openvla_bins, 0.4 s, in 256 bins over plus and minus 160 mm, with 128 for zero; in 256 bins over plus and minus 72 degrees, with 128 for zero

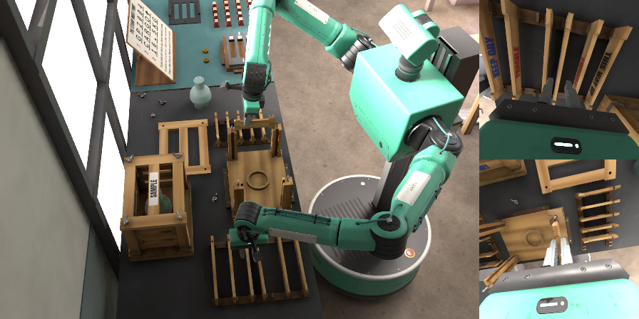R 25 -133 1714, -12 63 76, -8 -77 63, 8. L 27 293 1540, 1 63 78, -100 7 -5, 24. Base. Camera 1472, -2 -63 -77

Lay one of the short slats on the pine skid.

128 133 135 128 128 128 1 128 128 128 128 128 128 57 128 128 128
